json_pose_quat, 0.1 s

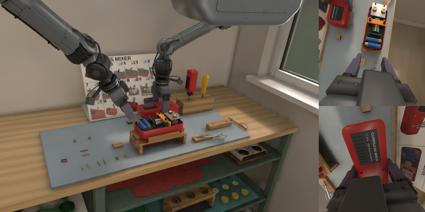R 418 -29 74, 0 0 -100, 100 5 0, 83. L 224 200 184, 3 -50 -87, -100 -5 0, 60. Base. Camera -599 491 642, 80 -41 -44, -42 -91 7
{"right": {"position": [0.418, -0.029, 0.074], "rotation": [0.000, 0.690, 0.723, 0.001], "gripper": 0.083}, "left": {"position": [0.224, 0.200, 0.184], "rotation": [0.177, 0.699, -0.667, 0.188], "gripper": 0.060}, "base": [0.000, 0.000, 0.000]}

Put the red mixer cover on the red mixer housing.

{"right": {"position": [0.399, -0.007, 0.119], "rotation": [-0.001, 0.690, 0.724, 0.000], "gripper": 0.075}}
